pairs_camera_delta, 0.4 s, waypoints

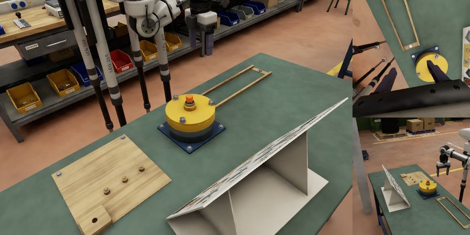R 85 -241 833, 8 78 63, 54 49 -68, 79. Base. Camera 591, -8 -77 -63

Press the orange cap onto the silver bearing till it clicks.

position x=+2 y=-4 z=+2 rotation rx=+0.2 ry=+0.3 rz=-0.3
